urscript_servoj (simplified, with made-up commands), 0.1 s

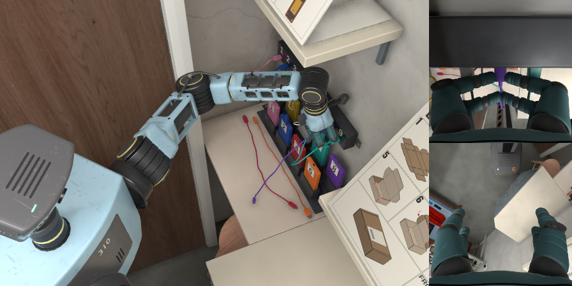R joints 150 29 -103 96 144 -103 -23, 327 -85 565, 0 0 -100, 0 100 0, 112, tips 19 -66 131, 19 66 131, -19 66 131, -19 -66 131. L joints -45 72 61 94 71 -96 126, 347 624 286, 13 16 -98, 76 -65 -1, 9, tips 19 12 107, 19 -13 107, -19 -5 108, -19 6 108. Torso joints 850. Base. Camera 502 -124 1240, -34 50 -80, 87 49 -6
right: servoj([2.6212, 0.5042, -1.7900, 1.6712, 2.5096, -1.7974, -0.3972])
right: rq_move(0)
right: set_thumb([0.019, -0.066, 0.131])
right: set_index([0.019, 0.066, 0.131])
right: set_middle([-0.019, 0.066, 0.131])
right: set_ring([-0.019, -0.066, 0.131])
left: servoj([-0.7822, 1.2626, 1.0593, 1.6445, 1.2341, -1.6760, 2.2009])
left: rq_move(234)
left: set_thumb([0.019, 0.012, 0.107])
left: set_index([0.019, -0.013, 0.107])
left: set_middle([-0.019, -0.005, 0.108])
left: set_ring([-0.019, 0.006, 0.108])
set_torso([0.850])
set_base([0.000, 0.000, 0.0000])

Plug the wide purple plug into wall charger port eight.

right: servoj([2.6162, 0.4917, -1.7916, 1.6588, 2.5079, -1.7971, -0.3997])
left: servoj([-0.7837, 1.2850, 1.0405, 1.6063, 1.2331, -1.6365, 2.1883])
left: rq_move(255)
left: set_thumb([0.019, 0.002, 0.099])
left: set_index([0.019, 0.003, 0.094])
left: set_middle([-0.019, 0.013, 0.091])
left: set_ring([-0.019, -0.011, 0.091])
